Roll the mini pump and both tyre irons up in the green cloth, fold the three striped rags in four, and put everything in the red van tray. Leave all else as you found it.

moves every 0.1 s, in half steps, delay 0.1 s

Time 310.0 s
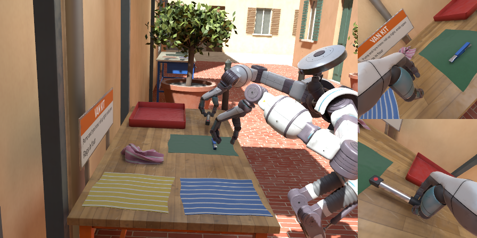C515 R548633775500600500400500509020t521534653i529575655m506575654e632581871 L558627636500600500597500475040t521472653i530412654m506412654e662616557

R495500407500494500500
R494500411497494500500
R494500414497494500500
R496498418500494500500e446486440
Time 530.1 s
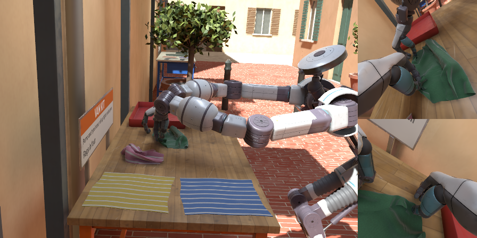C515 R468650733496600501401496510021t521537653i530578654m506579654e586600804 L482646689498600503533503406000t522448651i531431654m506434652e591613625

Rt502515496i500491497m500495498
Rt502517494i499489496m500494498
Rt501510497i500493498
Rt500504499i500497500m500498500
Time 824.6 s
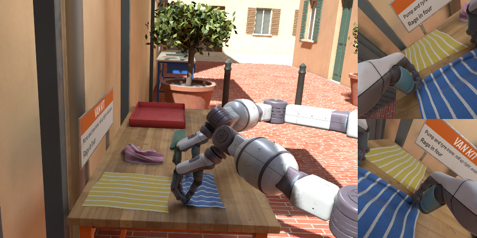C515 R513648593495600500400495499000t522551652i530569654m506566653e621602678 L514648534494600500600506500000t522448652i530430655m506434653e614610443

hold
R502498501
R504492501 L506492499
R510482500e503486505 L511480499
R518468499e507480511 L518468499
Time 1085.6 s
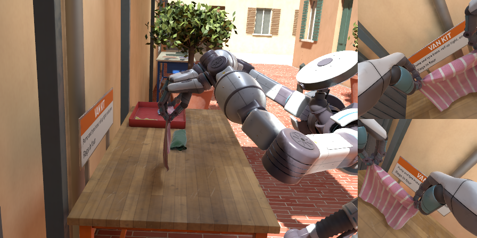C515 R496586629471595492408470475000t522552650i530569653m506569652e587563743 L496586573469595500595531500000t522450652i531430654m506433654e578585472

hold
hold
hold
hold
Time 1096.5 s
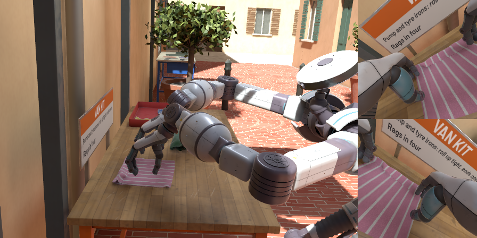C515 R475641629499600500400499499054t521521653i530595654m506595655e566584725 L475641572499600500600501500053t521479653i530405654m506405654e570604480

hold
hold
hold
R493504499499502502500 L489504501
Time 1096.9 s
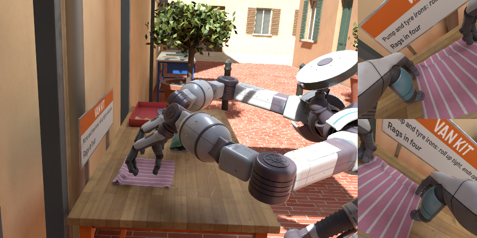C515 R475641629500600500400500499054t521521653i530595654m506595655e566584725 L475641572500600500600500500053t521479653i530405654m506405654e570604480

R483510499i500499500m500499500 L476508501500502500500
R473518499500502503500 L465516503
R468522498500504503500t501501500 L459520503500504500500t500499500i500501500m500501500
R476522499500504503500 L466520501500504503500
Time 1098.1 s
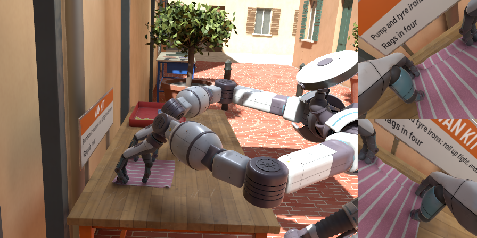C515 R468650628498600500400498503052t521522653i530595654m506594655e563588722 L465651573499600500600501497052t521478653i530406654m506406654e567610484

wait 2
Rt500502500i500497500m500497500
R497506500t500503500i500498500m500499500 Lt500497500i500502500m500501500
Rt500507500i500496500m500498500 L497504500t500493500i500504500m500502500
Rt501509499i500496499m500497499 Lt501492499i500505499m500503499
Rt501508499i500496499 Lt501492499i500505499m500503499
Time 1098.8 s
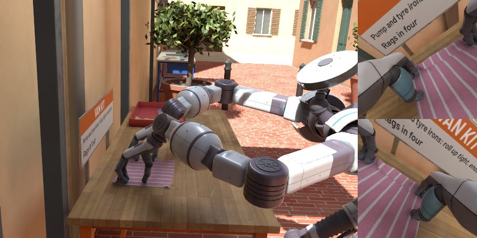C515 R468650628498600500400498503046t521526653i530591654m506593654e563588721 L465651573499600500600501497046t521475653i530409654m506407654e567610485

Rt501506499i500497500m500497500 Li500504500m500503500
Ri500497500m500497500 Lt500496500m500503500
R497506500t500504500 Lt500497500i500502500m500503500
Ri500497500m500497500 L497504500t500496500i500503500m500503500
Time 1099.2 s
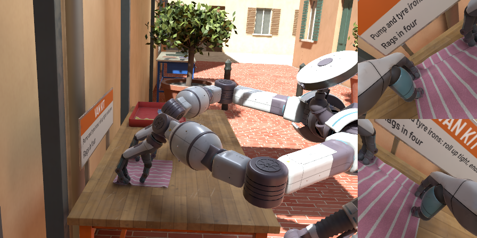C515 R467650628498600500400498503035t522532652i530587654m506589654e563588721 L465651573499600500600501497036t522468652i530413654m506411654e567610485

R497506500t500504500 Lt500496500i500503500m500503500
Ri500497500m500497500 Li500503500m500503500
Rt500503500 Lt500497500i500503500m500503500
Rt500504500i500497500m500497500 L496504499t500497500i500503500m500503500
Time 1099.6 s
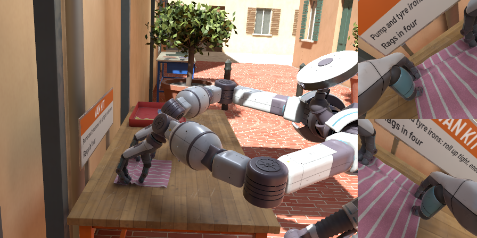C515 R467650628497600500400497503029t522535652i530584654m506586654e563588721 L464651573499600500600501497029t522465652i530417654m506415654e567610485

R496506502 Lt500496500m500503500
Rt500504499i500497500m500497500 Lt500496499i500503499m500503500
Rt500504499i500497500m500497500 L497504500
Lt500497500i500503500m500502500
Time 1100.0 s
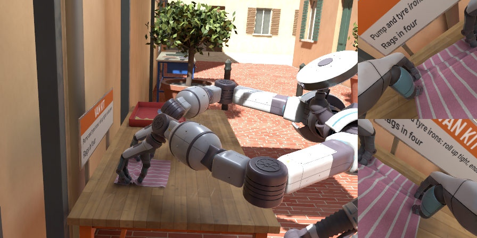C515 R467650628497600500400497503022t522539652i530581654m506582654e563589721 L464651573499600500600501497021t522461652i530420653m506419654e567610485

Ri500498500m500498500 Lt500498500
R497504500t500502500 Lt500498500i500502500m500501500
Rt500502500i500498499m500498500 L497504500t500497500i500502500m500502500
Rt500502500 L496504499i500502500m500502500
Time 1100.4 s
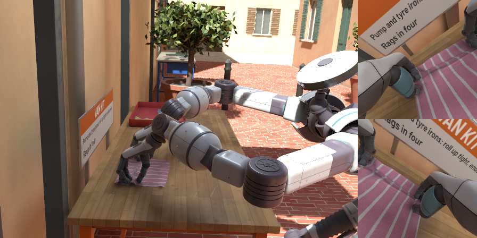C515 R466650628497600500400497503017t522541652i530578654m506580653e563589721 L464651573499600500600501497017t522459652i530423654m506420654e567610485

Rt500502500i500498500 Lt500497500i500502500m500502500
Rm500499500 Lt500497500i500503500m500502500
Rt500502500 Lm500502500
Rt500502500i500498500m500498501 Lt499500500i500501500
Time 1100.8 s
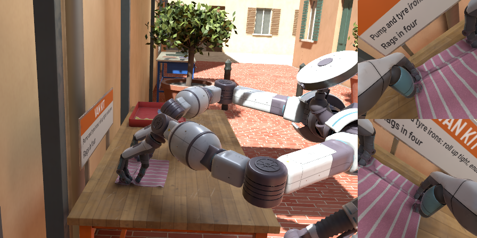C515 R466650628497600500400497503014t522543652i530577654m506578653e563589721 L464651573499600500600501497011t522456652i530426654m506423654e567610485

Rt500502500 Lt500501500m500502500
Rm500498500 Lt500502500i500499500m500501500
Lt500503501
Rt500499500 Li500498501
Ri500500501 Lm500499501
Rt500498501m500500501 Lt499503501
R500506500500500500500t499497502i500501501 Lt499503501
Rt500499501i500499500 L500504500500500503500
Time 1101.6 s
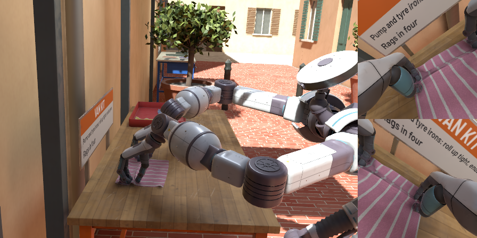C515 R466650628497600500400497503013t522542652i530575655m506576654e563589721 L464651573499600500600501497013t522458652i530425654m506424654e567610485

Rt500504499i500495499m500498500 Lt500501501i500501500m500502500
R499508502500500500500t501509498i500492498m500496499 L498506499t500499500m500501500
Ri500493498 Lt501495499i500505499m500503499
Rt501507498i500495498m500497499 L497506500499500502500t501490497i500507498m500504498
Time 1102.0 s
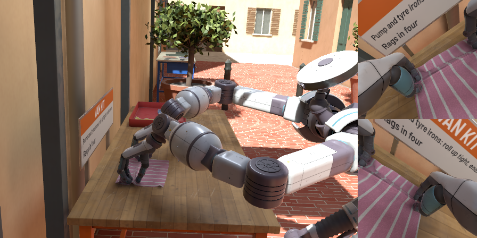C515 R466650628497600500400497503003t522548652i530570653m506573653e563589721 L464651573498600500600502497012t522457653i530426654m506425654e567610485

R498506499500500500500t500505499i500496499 Lt501490497i500506498
L498506499500500503500
R500506500m500499500 Li500503499m500501500
R500506500502500501500t501505498i499495499m500498500
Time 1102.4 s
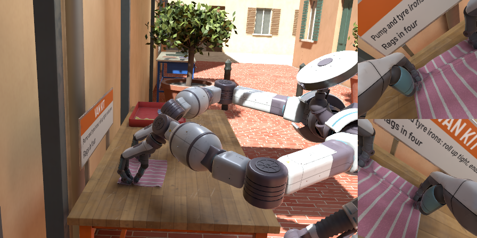C515 R466650628496600500400496503000t522550652i530569653m506571653e563589721 L463651573497600500600503497001t522451651i530430653m506428653e567610484

hold
R499506502500500500500t501506498 L497504500500500503500m500501500
hold
hold
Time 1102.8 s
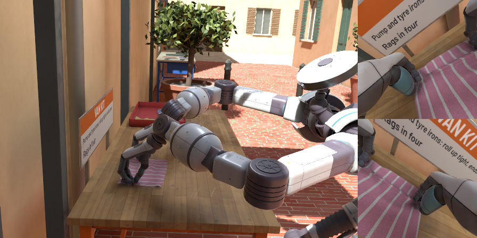C515 R466650628495600500400495503000t521549651i529568654m506569653e563589721 L463651573495600501600505497001t522451651i530430653m506429653e568611484

Rt501509498i500494498m500499500 Lt500493498i500505498m500502499
Rt502512496i500492497m500498499 Lt501490497i500507498m500503499
Rt502513496i500491497m500497499
R499508502 Lt501490497i499508498
Ri500490497 Lt501489496m500503499
Rm500498500
Rt502513495 Li500509497m500503499
Ri499489496 Lt501488496
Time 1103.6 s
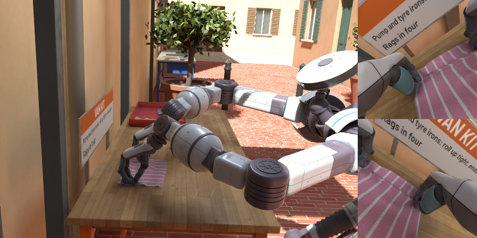C515 R466650628495600500400495503000t521550652i530569654m506566652e563589721 L463651573495600501600505497000t522450651i530431654m506430653e568611484

Rt502514495
R499506502 L500504500
R499504502 L500502500
R499500502t502514495 L498498499m501503499
R499496502 L498494499
R500490500 L500488500
R500486500m500499500 L500484500m500503499e497484500
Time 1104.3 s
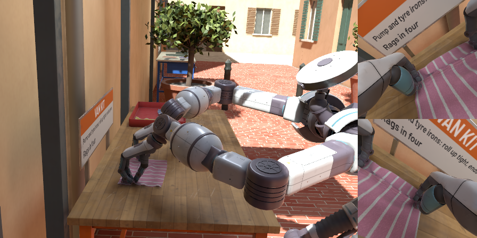C515 R466649628496600500400496503000t521550652i530569654m506566652e563589721 L463650573495600501600505497000t522451652i530431654m506431653e568610484

R502484501 L500482500500498500500
R502484501500498503500 L503482500
R501480498e505484504 L504482501
R503480500 L503478500500500503500
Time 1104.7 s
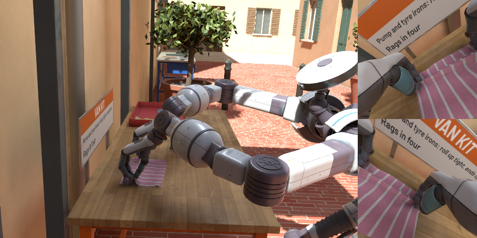C515 R466646628494600500400494502000t521550652i530569654m506565652e563587722 L464646573495600500600505498000t522451652i530431654m506431653e567607484

R503476500 L504476501
R503476500499498502500 L507476501499498502500
R503472500 L507472501
R503472500 L507472501
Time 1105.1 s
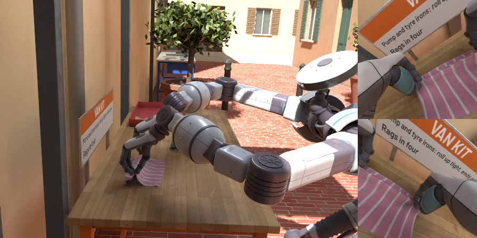C515 R467640628494600500400494502000t521550652i530569654m506565652e564585723 L465640573493600500600507498000t522451652i530431654m506431653e568605483

R504476498502500501500 L506478499
R504484498 L504484498502500501500
hold
R500498500 L500498500
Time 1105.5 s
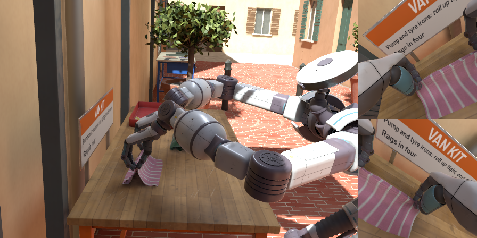C515 R467636628493600500400493502000t521550652i530569654m506565652e564583723 L466636572493600501600507499000t522451652i530431654m506431653e568604483

hold
hold
hold
hold
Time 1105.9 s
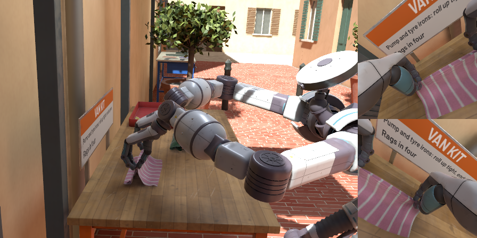C515 R467636628493600500400493502000t521550652i530569654m506565652e564583723 L466636573493600501600507499000t522451652i530431654m506431653e568604483

hold
hold
R500492500499500502500 L500490500499500502500
R500482500e505488504 L500480500
R501470498500498503500e504480501 L503468502500498503500
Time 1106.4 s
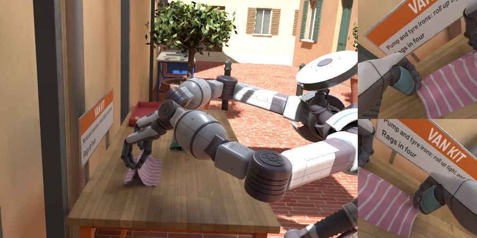C515 R467635628492600500400492502000t521550652i530569654m506565652e565582723 L466635572492600500600508499000t522451652i530431654m506431653e568603483

R502462497501498506500 L503462502499498504500
R504462498 L504462501499498504500
R503464500500500503500 L506464502501500506500
R501466498499498504500 L506466502501500506500e504482495
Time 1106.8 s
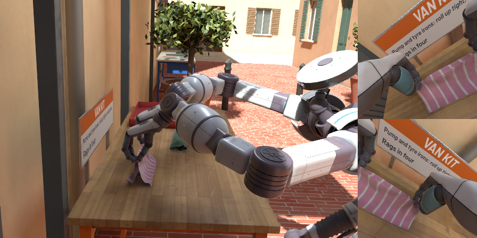C515 R468627628490599500401490501000t521550652i530569654m506565652e566579723 L466627573489599500599511500000t522451652i530431654m506431653e568600483

R503466500501498506500 L506468499500498503500
R504468501 L507468501500498503500
R506472499499500504500 L507472501499500504500
R506474499499500504500e508486506 L508474499499500504500
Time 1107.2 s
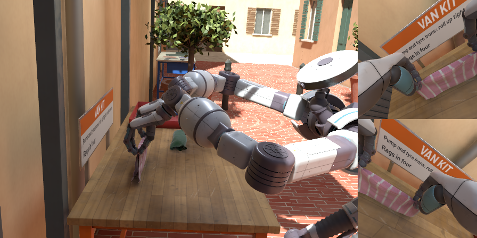C515 R468620627486599500401486500000t521550652i530569654m506565652e567576724 L468620573486599500599514500000t522451652i530431654m506431653e569597482

R507476501500500503500e506482502 L508476499500500503500
R508476499500500503500 L510476500500500503500
R511476499499500504500 L513476500500500503500
R513482500500500503500 L516482500500500503500
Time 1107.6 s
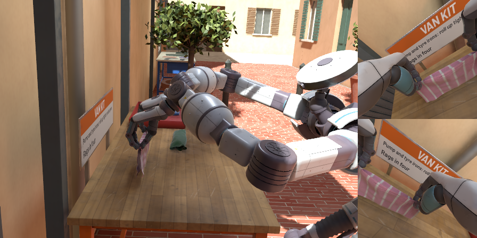C515 R470615627483599500401483500000t521550652i530569654m506565652e568574725 L470614573483599500599517500000t522451652i530431654m506431653e569595481

R510482500500500503500 L513482500500500503500
R508486499500500503500 L510488500500500503500
R507490501 L509492502
hold
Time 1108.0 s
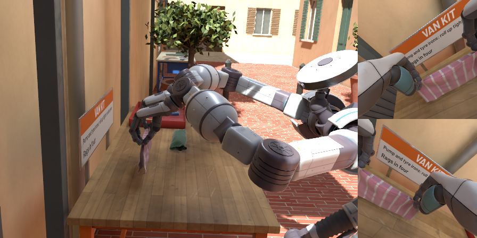C515 R472611627481598500402481500000t521550652i530569654m506565652e569572726 L472611573481598500598519500000t522451652i530431654m506431653e570594480

hold
hold
hold
hold
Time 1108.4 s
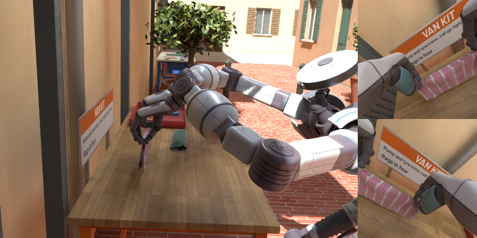C515 R472611627481598500402481500000t521550652i530569654m506565652e569572726 L473611573481598500598519500000t522451652i530431654m506431653e570594480

hold
hold
hold
hold
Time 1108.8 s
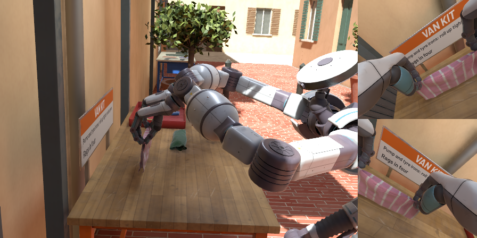C515 R472611627481598500402481500000t521550652i530569654m506565652e569572726 L473611573481598500598519500000t522451652i530431654m506431653e570594480

hold
hold
hold
hold
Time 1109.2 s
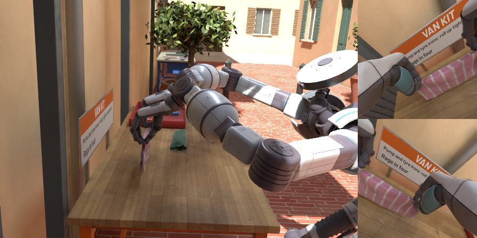C515 R472611627481598500402481500000t521550652i530569654m506565652e569572726 L473611573481598500598519500000t522451652i530431654m506431653e570594480

hold
hold
hold
hold
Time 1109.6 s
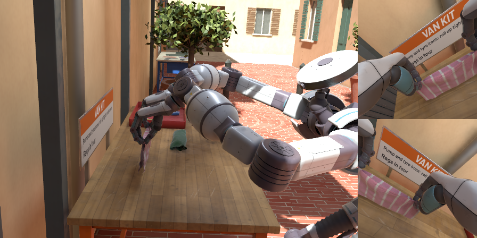C515 R472611627481598500402481500000t521550652i530569654m506565652e569572726 L473611573481598500598519500000t522451652i530431654m506431653e570594480

hold
R492500501 L491500498
R482502501 L481502498
R470506499 L472506501e491494511
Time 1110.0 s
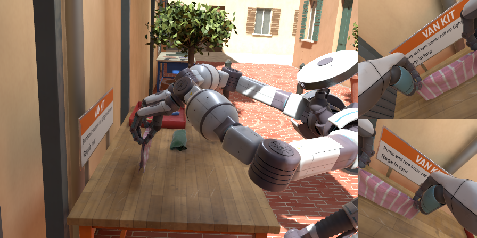C515 R471611628481598500402481500000t521550652i530569654m506565652e569573726 L471611573481598500598519500000t522451652i530431654m506431653e570595480

R463508499e490500484 L464508500
R464510500 L464508500
R470508502500500500500 L468508498500500500500
R476510501500500497500 L476510499500500497500
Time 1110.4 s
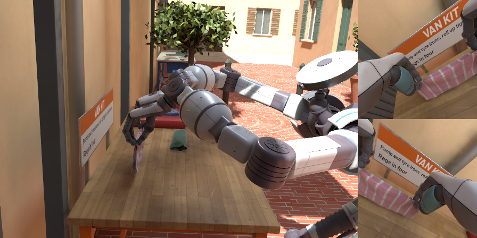C515 R464613628482598500402482500000t521550652i530569654m506565652e566574722 L464613573482598500598518500000t522451652i530431654m506431653e567594484

R480510500 L482510501
R486514499 L486512499
R487514500500500500500 L488514499500500500500
R490514500500500497500 L490516500500500497500
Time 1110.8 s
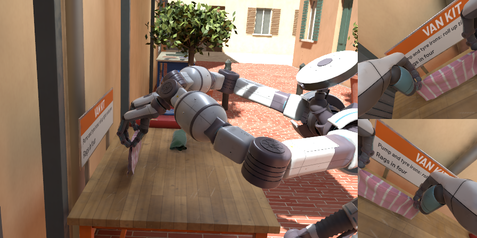C515 R460615628483599500401483500000t521550652i530569654m506565652e565575720 L460615573483599500599517500000t522451652i530431654m506431653e566596485

R492516501 L490516500
R493518502500500497500 L493518499500500497500
R496516499 L497516500
R501514498501500498500e498498496 L502514501501500498500
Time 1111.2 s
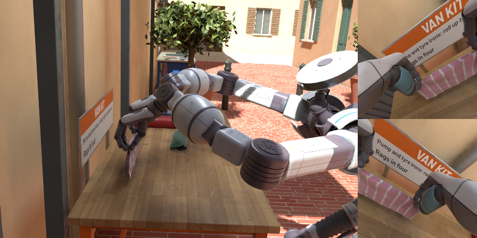C515 R458619628485599500401485500000t521550652i530569654m506565652e564577719 L458619573485599500599515500000t522451652i530431654m506431653e565597486

R508514499501500498500 L507514501
R518512499 L516514500500500497500
R523514500498500499500 L523512500e509498489
R526514503500500497500 L527514501
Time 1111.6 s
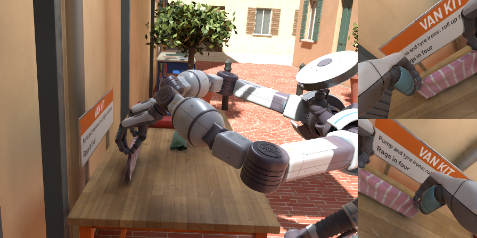C515 R461622627486599500401486500000t521550652i530569654m506565652e564577721 L461622573487599500599513500000t522451652i530431654m506431653e566598485

R530516501 L530516501
R534520499500500497500 L534522499500500497500
R536522500501500496500 L536522500501500496500
R542526502499500494500 L541526499499500494500
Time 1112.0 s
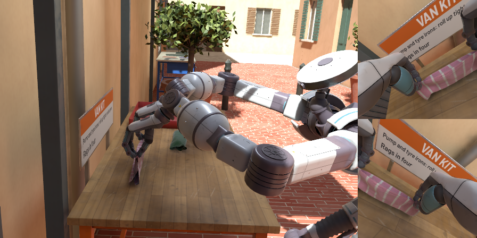C515 R468626628488599500401488500000t521550652i530569654m506565652e566579724 L468626573488599500599512500000t522451652i530431654m506431653e569600481

R546530500499500494500e510504520 L546530500499500494500e514506483
R548532500501500496500e511502519 L549532503499500494500e515506481
R548530500501500496500e510506516 L547530502501500496500e515510481
R540528501499500494500e509508515 L541528499501500496500
